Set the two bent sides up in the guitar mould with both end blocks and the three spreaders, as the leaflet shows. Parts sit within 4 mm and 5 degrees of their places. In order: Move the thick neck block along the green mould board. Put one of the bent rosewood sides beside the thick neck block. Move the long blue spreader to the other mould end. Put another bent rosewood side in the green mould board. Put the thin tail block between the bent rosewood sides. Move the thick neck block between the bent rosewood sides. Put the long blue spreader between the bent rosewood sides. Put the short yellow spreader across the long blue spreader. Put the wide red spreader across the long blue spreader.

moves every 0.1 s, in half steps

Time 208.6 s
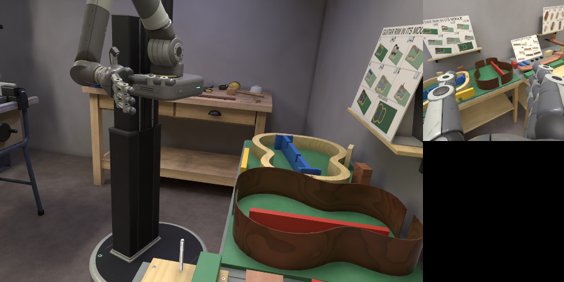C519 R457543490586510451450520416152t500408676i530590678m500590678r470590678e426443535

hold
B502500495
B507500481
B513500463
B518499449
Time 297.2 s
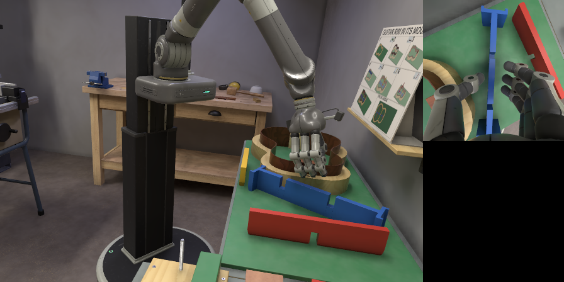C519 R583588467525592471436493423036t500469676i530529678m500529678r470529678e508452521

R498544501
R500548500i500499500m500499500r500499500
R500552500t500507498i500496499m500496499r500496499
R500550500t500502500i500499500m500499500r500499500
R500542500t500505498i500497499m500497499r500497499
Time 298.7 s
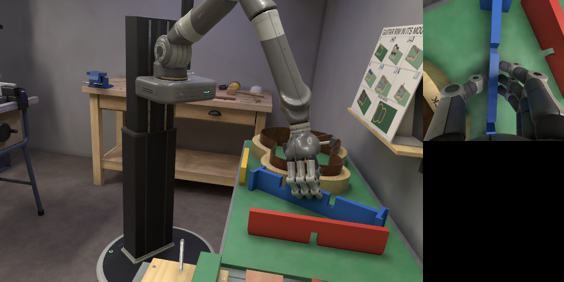C519 R583606467525592471436493423017t500478676i530519678m500519678r470519678e519461520

Rt500499500i500499500m500495500r500495500
Rt500505498i500497499m500498499r500498499
Rt500517494i500493497m500494497r500494497
Rt500526489i500487495m500489495r500490495
Rt500527487i500486494m500487494r500487494
Rm500486495r500487495
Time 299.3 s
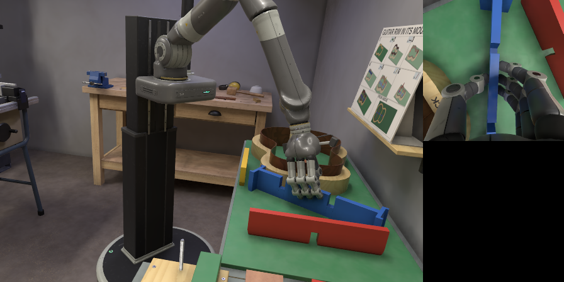C519 R583606467525592471436493423012t500481675i530517678m500516678r470515677e519461520

Ri500485494
Rt500525488
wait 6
R500484500
R500470500e480482500
R498454501e470472500
R498440501e463468501
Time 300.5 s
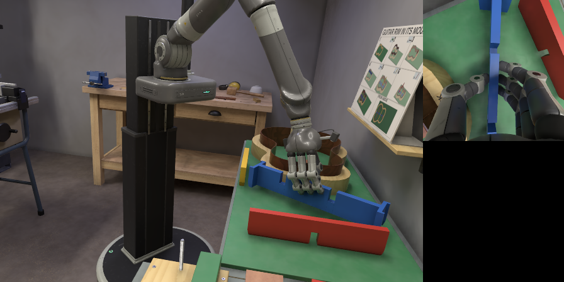C519 R583601467525592471436493423012t500481675i530517678m500516678r470516677e516458520

R500434500e457466503
R498436501e460468503
R498446501500500500500e467474502
R500458500e475482504
R500478500e487492502
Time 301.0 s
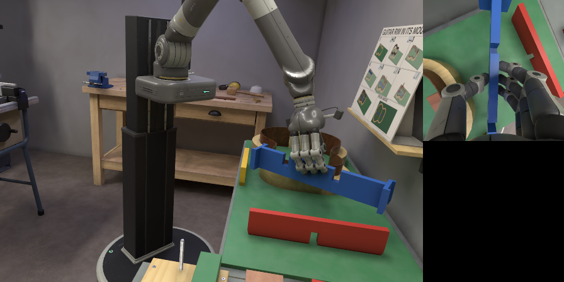C519 R583585467525592471436493423012t500481675i530517678m500516678r470516677e506450521

Re494498499
hold
hold
hold
hold
R502474506498502501500
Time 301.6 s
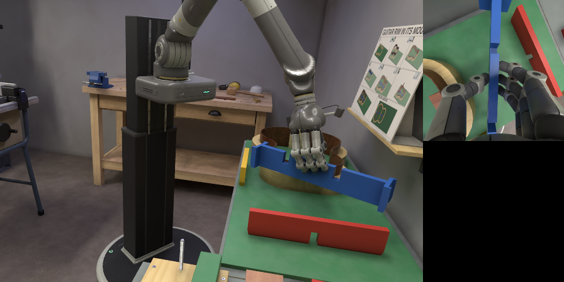C519 R583585467525592471436493423012t500481675i530517678m500516678r470516677e506450521

R505454516498504501500
R510460550498516501500
R514480582498528501500
R521492602498532501500e543480577
R522496606500534500500e541488571
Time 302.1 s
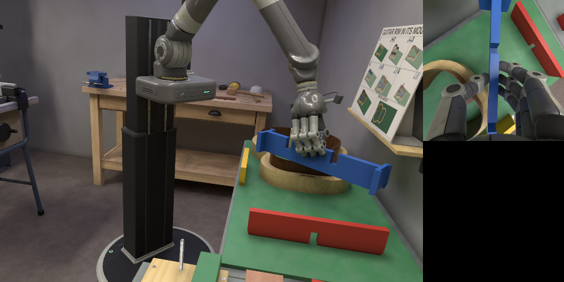C519 R586578480520592466426492433012t500481675i530517678m500516678r470516677e511443536

R518500604501536502500e541494571
R520500606501534502500e538498567
R522500606500534500500e533502560
R520498603498534501500e531504554
R515498586498528501500
